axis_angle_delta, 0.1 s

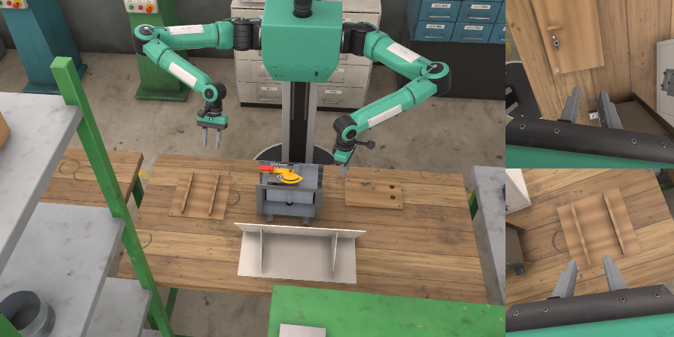R 535 -321 195, 47 -7 -88, -15 -99 0, 40. L 593 201 160, 6 9 -99, 94 -35 3, 28. Base. Camera 1870 55 1579, -66 -11 -75, -12 99 -4

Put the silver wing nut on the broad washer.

right position: 0.0 0.0 0.0
left position: -2.4 3.6 -3.4; rotation: -0.23 0.12 0.97 6.2
base: 0.0 0.0 0.0
